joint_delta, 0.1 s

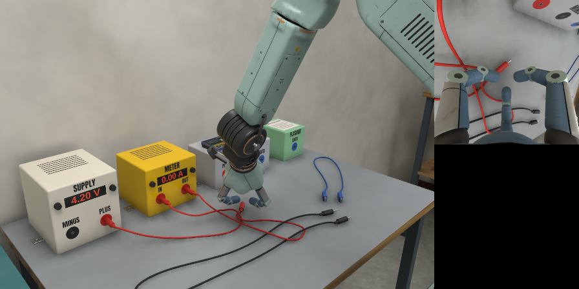R joints -13 34 114 104 -31 15, 498 1 41, 33 -41 -85, -43 -87 25, 27, tips 0 -21 132, 19 11 133, -19 11 132. Torso joints 276. Base. Camera -104 636 514, 69 -62 -36, -67 -74 0

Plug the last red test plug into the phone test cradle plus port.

R502504495501500499501t500499500i501500500m500500500
